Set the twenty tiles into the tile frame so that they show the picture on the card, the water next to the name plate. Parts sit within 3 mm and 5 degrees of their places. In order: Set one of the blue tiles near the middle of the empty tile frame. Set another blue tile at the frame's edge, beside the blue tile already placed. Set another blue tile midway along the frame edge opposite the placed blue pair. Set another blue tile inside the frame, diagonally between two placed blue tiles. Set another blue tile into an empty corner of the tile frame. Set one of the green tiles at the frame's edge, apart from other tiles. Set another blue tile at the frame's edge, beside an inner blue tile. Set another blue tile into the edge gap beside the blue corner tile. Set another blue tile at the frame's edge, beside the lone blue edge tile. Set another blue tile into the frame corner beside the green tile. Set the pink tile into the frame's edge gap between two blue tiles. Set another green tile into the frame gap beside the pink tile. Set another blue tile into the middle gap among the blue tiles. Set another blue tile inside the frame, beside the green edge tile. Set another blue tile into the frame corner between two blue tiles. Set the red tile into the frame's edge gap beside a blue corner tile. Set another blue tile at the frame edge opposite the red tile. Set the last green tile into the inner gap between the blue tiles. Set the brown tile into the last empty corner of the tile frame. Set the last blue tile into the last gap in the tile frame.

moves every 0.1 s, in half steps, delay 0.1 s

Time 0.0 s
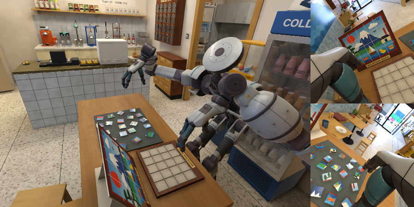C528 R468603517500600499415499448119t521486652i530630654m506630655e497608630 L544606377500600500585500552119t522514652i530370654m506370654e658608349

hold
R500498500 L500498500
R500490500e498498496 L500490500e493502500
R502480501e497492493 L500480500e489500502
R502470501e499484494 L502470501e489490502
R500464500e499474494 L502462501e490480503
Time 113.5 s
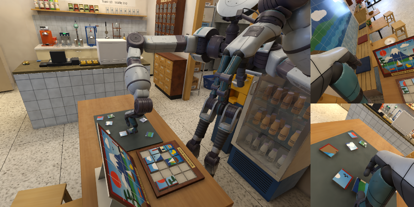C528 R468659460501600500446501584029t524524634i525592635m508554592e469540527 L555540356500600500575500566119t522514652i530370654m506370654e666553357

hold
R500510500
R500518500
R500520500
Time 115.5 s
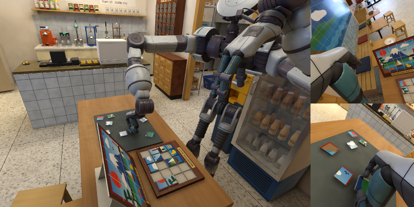C528 R472658456500600500447501585022t524528634i525587636m509554583e470540523 L554540356500600500575500566119t522514652i530370654m506370654e666553357

R570482429502506501500t501513496i502487495m500501497
R585490418500508500500
R591494413500508500500e537516406
R591496413500508500500m500501498e543516405
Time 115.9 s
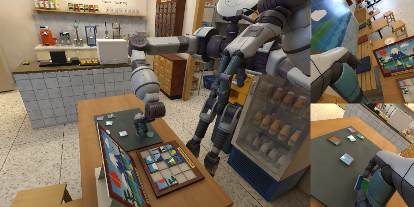C528 R491655437500600500453500588023t524528634i525586636m509555580e477542506 L554540356500600499575500566119t522514652i530370654m506370654e666553357

R592498411500508500500e549522407
R591500413500506500500e552524412
R587504415498506499500e557526416
R581512423498506499500
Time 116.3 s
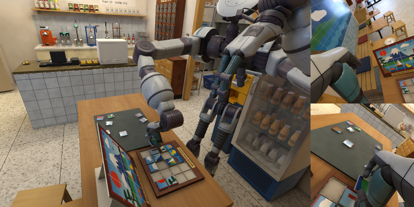C528 R511656419500600500457500591023t524528634i525586636m509556578e488548486 L554540356500600499575500566119t522514652i530370654m506370654e665553357

R567512437500506500500
R551516453500504500500
R531514470498502499500
R516506484
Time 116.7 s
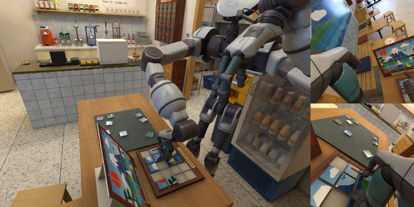C528 R520659410500600501460499592023t524528634i525586636m509556578e497553475 L555540356500600500575500566119t522514652i530370654m506370654e666553357

R506502495
hold
hold
hold
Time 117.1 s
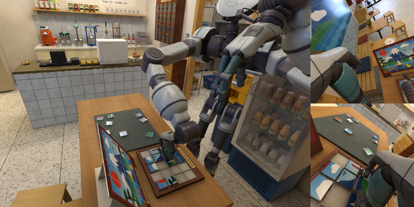C528 R521659409500600500460500592023t524528634i525586636m509556578e498553475 L554540356500600499575500566119t522514652i530370654m506370654e666553357

R498506499
R497512500
R499514502
R500510500
hold
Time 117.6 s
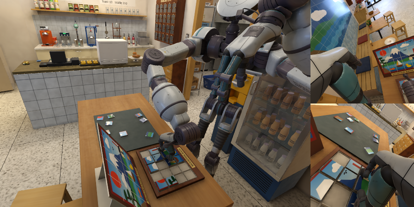C528 R520661409500600500460500592023t524528634i525586636m509556578e498555475 L554540356500600499575500566119t522514652i530370654m506370654e666553357

R500502500t501510496i502490496
R500502500t500504499i500496499
Rt500499500i500501500
R500502500
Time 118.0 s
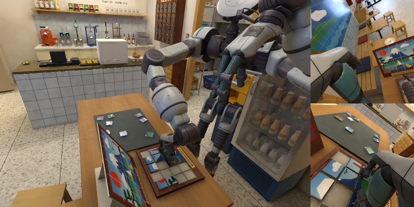C528 R521662409500600500460500592023t524528634i525586636m509556578e499555474 L554540356500600499575500566119t522514652i530370654m506370654e666553357

Rt500498500
Rt500497500i499504500m500499504
Rt500496500i499505500m500499507
Rt500498499m500500507
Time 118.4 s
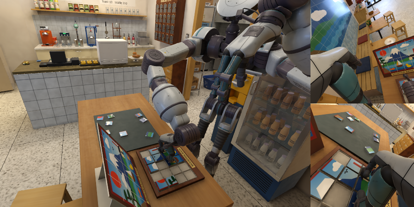C528 R520662409500600500460500592027t524525634i525589636m509555581e499555474 L554540356500600500575500566119t522514652i530370654m506370654e666553357

Ri500503499m500499507
R500494500i500502500m500499504
R499488502
R495484511500504500500m500500502
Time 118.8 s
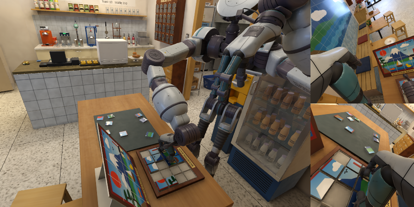C528 R520661409500600500460500592030t524524633i525593635m509554589e498554475 L554540356500600500575500566119t522514652i530370654m506370654e666553357

R489484526500510500500i500499500m500500503
R478482548500518500500m500500503
R470480570500528500500m500500503
R459484596500538500500
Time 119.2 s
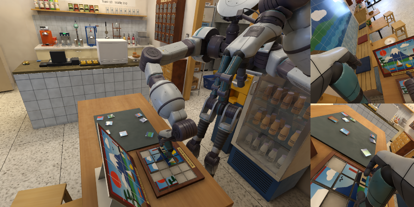C528 R517657417500600500469500595029t524524633i525592635m509554592e491552483 L555540356500600500575500566119t522514652i530370654m506370654e666553357

R451490615501544498500e432490604
R448496622501548498500e432492616
R448498622501550498500e438494623
R448500622501550498500
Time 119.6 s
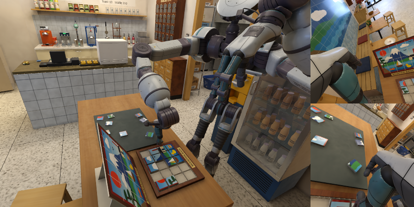C528 R506655444499600499506501600029t524524633i525592635m509554593e476550507 L554540356500600500575500566119t522514652i530370654m506370654e666553357

R447498624501550498500
R447498624502550497500
R449502623504548498500
R451506617503546500500e482494632
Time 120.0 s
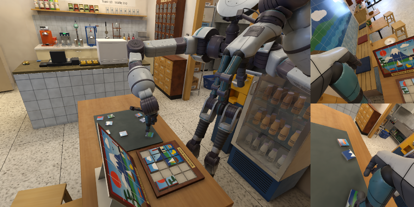C528 R495655470500600499542501591029t524524633i525592635m509554593e468549538 L554540356500600500575500566119t522514652i530370654m506370654e666553357

R455512608501544498500e490494625
R462514588501536498500
R471518568501526498500
R481512541500516500500
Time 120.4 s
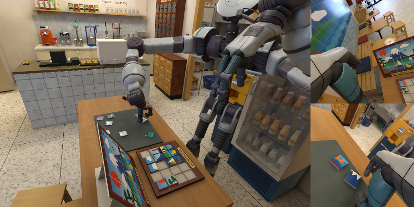C528 R487658488500600499563500578029t524524633i525592635m509554593e466549560 L554540356500600500575500566119t522514652i530370654m506370654e666554357

R489508522500510500500
hold
hold
R500500500
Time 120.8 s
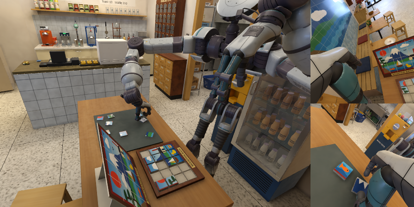C528 R485659492500600499568501573029t524524633i525592635m509554593e467549564 L554540356500600500575500566119t522514652i530370654m506370654e666553357

hold
hold
hold
R500510500
R500518500
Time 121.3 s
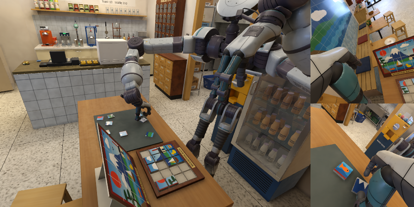C528 R485659493500600499568501574029t524524633i525592635m509554593e467550564 L554540356500600499575500566119t522514652i530370654m506370654e666553357

R500518500
R500512500t500502500i500498500
R501510498500502500500t500505500i501495500
R501508498i501495500
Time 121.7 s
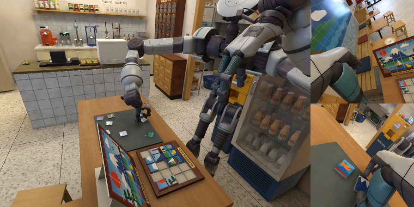C528 R485663493500600500568500573026t524526633i525590635m509554593e467552563 L554540356500600499575500566119t522514652i530370654m506370654e666553357

R500504500500500500500t500505500i501495500
Rt500499500i500495500
Rt500501499i500497499
Rt501506498i501493497m500500497
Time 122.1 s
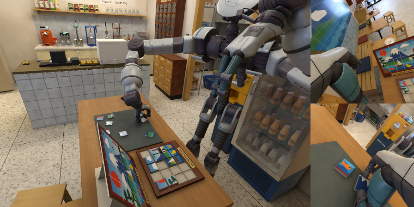C528 R485663493500600500568500573023t524527633i525586636m509554593e467552563 L555540356500600500575500566119t522514652i530370654m506370654e666553357

Rt501512497i502490496m500499496
Rt501512496i502488495
R500500500t501514496i502486495m500500496
R500490500m500500496
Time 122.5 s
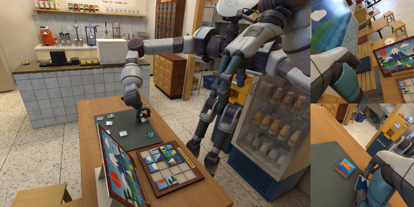C528 R485663493500600500568500573022t524528634i525586636m509554588e467552563 L554540356500600500575500566119t522514652i530370654m506370654e666553357

R500480500500498500500m500500496
R501478491500492500500m500500496
R505484482500486500500
R510484465500474500500i502487495m500500496e497488452
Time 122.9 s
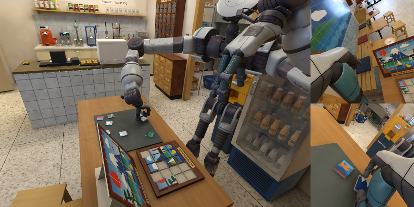C528 R486660491500600499564501577022t524527634i525586636m509554583e467550561 L554540356500600499575500566119t522514652i530370654m506370654e666553357

R514482449502462501500e498486430
R519482432502450501500m500501497e500488410
R524488424503442500500e504492397
R525492420500438500500e509492394
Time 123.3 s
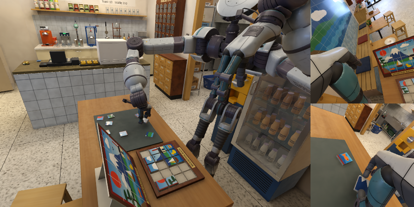C528 R490656475501600500528500596023t524528634i525586636m509555580e467548543 L554540356500600500575500566119t522514652i530370654m506370654e666554357

R523496419500436500500m500501499
R523496419500436500500
R523496419499436502500
R525498420499436502500
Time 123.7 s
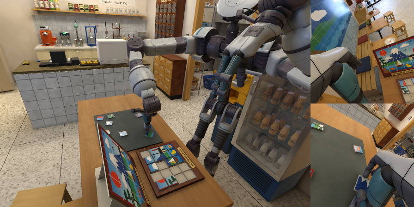C528 R495655458501600500480500598023t524528634i525586636m509555579e471546522 L554540356500600499575500566119t522514652i530370654m506370654e665553357

R525500420499438502500
R525500420499438502500e528482422
R525498420499436502500e529478428
R523496419497436500500e529478435
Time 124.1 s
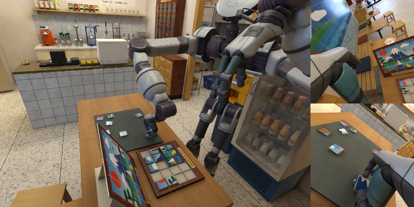C528 R500655443500600501442500582023t524528634i525586636m509555579e477543505 L554540356500600499575500566119t522514652i530370654m506370654e665553357

R525498420498436499500
R525500420498436499500
R525500420497438500500
R523500419497438500500
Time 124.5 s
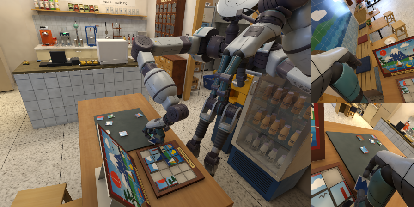C528 R505655425500600501411500546023t524528634i525586636m509555579e483539493 L554540356500600499575500566119t522514652i530370654m506370654e665553357

R523500419497436500500e514508480
R525502420498436499500e504532498
R524504421497438498500e499540504
R523508423496438499500e497546508
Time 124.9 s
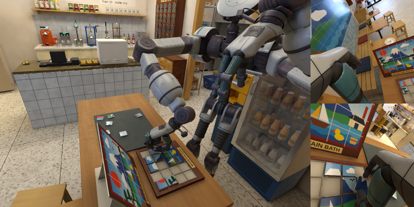C528 R511655408500600502400500501023t524528634i525586636m509555579e486544490 L555540356500600500575500566119t522514652i530370654m506370654e666553357

R519512428496442499500e499534504
R517516441497452498500
R512512452496464499500
R508510471496476499500
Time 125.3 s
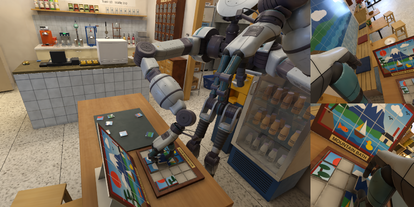C528 R514658394500600502406500465023t524528634i525586636m509555579e487548488 L554540356500600499575500566119t522514652i530370654m506370654e666553357

R503506485497488498500
R499502494
R498502499498498499500
hold
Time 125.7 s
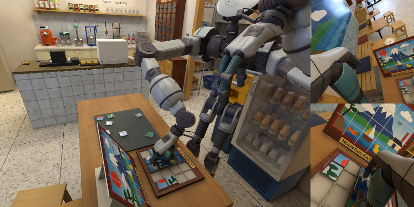C528 R515659392500600501409500459023t524528634i525586636m509555579e487548488 L554540356500600499575500566119t522514652i530370654m506370654e666553357

hold
R500504500
R499510502
R499512502
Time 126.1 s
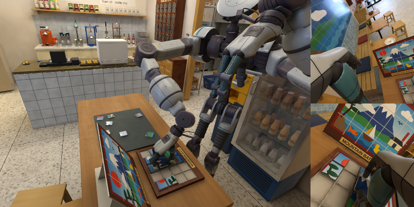C528 R515660393500600501409500459023t524528634i525586636m509555579e487548488 L554540356500600500575500566119t522514652i530370654m506370654e666553357

R500510500
R500506500
R500504500t500511496i501490497
R500502500t500504499i500497499
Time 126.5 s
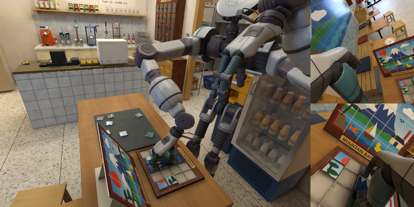C528 R514661392500600500409500460023t524528634i525586636m509555579e487549488 L554540356500600499575500566119t522514652i530370654m506370654e666553357

R502504501t500499500i500501500
hold
R500500500t500498500i500501500
Rt500498500i500502500
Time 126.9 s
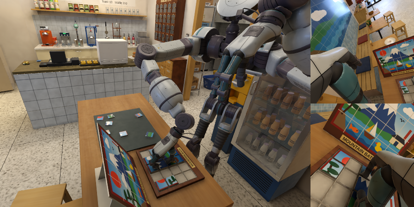C528 R515662393500600500409500459024t524527634i525587636m509555579e487550488 L554540356500600499575500566119t522514652i530370654m506370654e666553357

Rt500497500i499505500m500500502
Rt500497500m500499506
Ri499504500
Ri500503500
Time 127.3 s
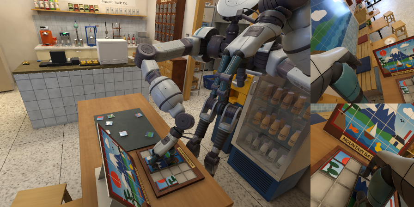C528 R515662393500600500409500459029t524523634i524591635m509554584e487550488 L554540356500600500575500566119t522514652i530370654m506370654e666553357

R500494500
R499488502i500502500
R493486510500502500500t500501500i500500499m500500503
R487486522t500501499m500500505
